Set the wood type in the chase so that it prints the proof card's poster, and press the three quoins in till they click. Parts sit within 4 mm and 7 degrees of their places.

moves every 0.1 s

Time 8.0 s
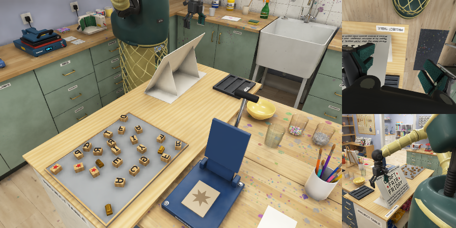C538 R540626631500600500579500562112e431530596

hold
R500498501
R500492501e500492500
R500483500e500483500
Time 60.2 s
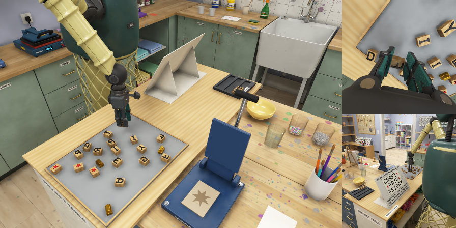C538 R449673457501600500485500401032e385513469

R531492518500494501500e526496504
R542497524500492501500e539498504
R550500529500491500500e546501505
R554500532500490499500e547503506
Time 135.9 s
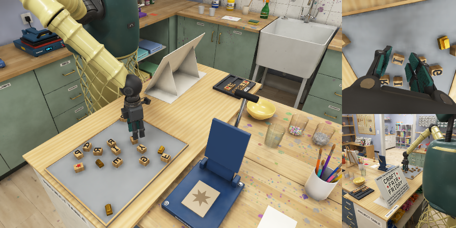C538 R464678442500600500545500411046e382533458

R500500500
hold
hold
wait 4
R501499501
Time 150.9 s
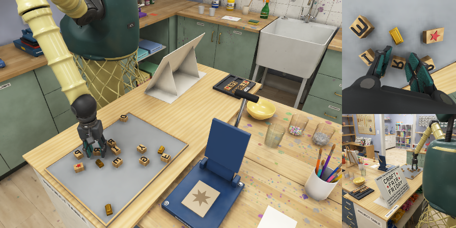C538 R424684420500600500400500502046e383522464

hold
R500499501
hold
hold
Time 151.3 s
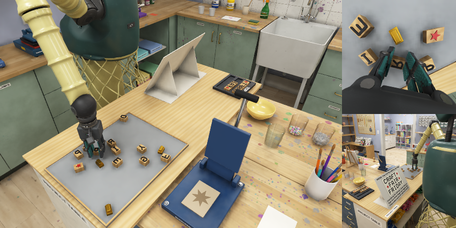C538 R424684420500600500400500502032e383522464

hold
R501489501
R501478501
R501473502
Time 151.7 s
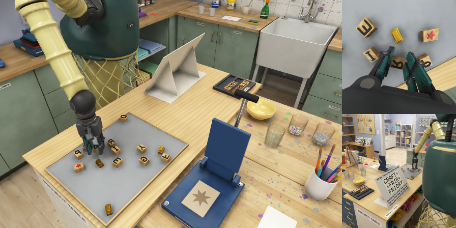C538 R424678420500600500400500502032e382519466

R502475503500499500500
R509480508500496500500
R517485513500493500500
R527492522500489501500e520489507
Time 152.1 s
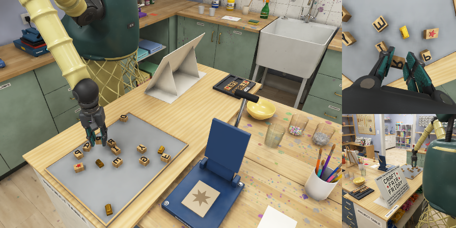C538 R430670424500600500400500494032e380512470

R537497531500485500500e529492506
R545499537500482500500
R549499540500480500500
R550499541500479500500
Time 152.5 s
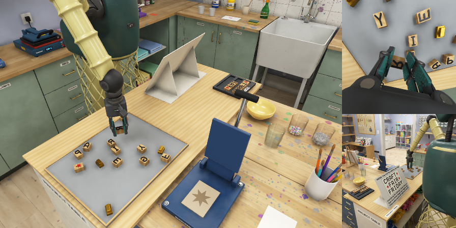C538 R450670440499600499406499466032e396509473

R550499541501479499500e535497507
R550499542501480499500e535499508
R550499541500480499500e534500508
R549499541500480500500e535502508
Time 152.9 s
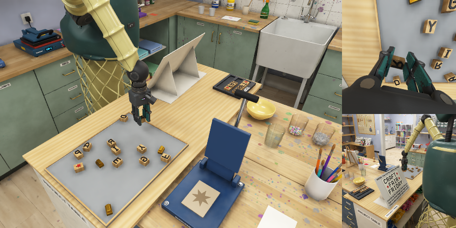C538 R472670458500600499421499438032e413508477

R550499541501479500500e535503509
R550500541501479499500
R550500541501480499500
R550499541500480499500
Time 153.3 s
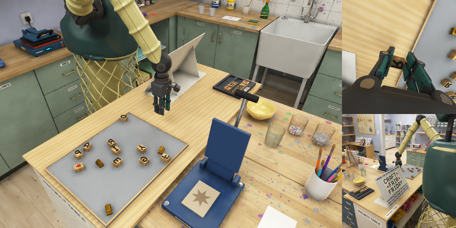C538 R494670476499600500444499417032e429510481

R550499541500480499500e535508512
R550500541501479499500e534510512
R550500541501479500500
R550500540500480500500
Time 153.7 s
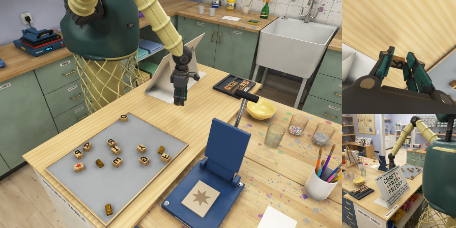C538 R514670492499600500470500405032e445514487

R550499540500480499500
R550499541501480499500e532515513
R550500541501480499500
R550500541500480499500
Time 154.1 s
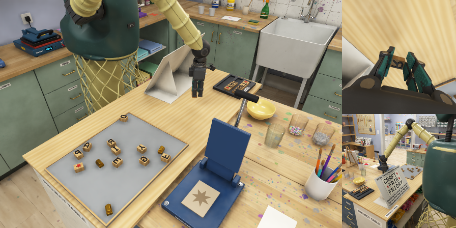C538 R539670512500600500504500400032e460521493

R550500540500479499500
R550500540500479499500e532521517
R549500541500480500500e533522520
R550500541500480500500e533524521
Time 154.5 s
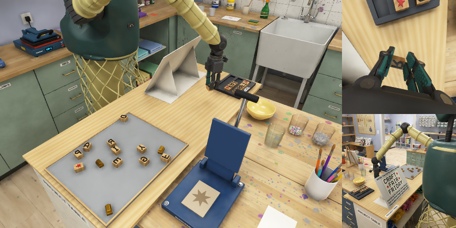C538 R558670528499600500531500405032e475531500

R550500541500480499500e532525523
R550500541500480499500e531526525
R549501541500480499500e531528527
R549502542500482499500e530529530
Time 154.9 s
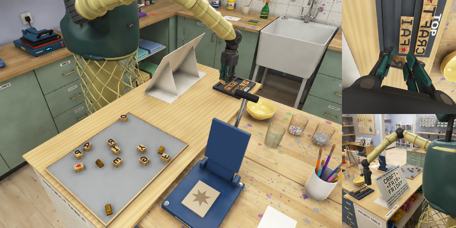C538 R583670548499600500562500421032e489543511

R547503542500484499500e529530532
R541507538500487499500e526529532
R533511531500491499500e522526530
R525511524500495499500
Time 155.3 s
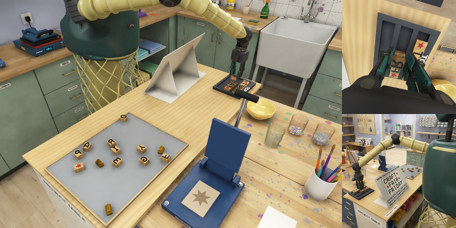C538 R600674564499600500574501433032e501556525

R518509517500497499500
R511509511
R506508506
R503509503
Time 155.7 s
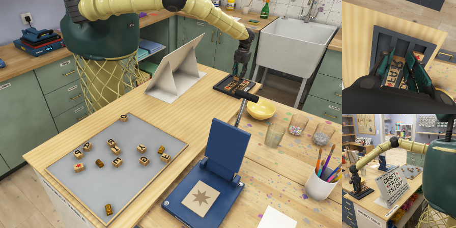C538 R605678568500600500576500435032e505563531

R501509501
R500507500
R500504500
hold
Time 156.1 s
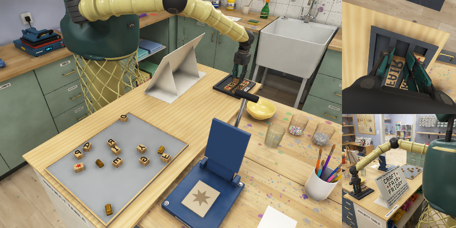C538 R605680568500600500576500435032e506565531

hold
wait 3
R499500499
hold
hold
